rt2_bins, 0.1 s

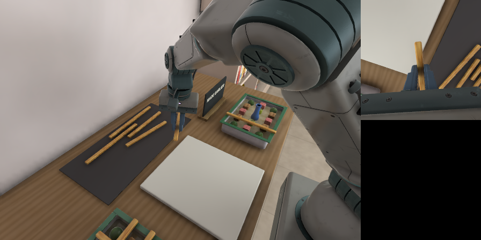R 523 -64 108, 1 0 -100, 91 41 1, 12. Base. Camera 278 387 537, 37 -70 -62, -87 -49 4

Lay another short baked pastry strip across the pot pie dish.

0 117 115 136 127 128 142 232 128 128 128
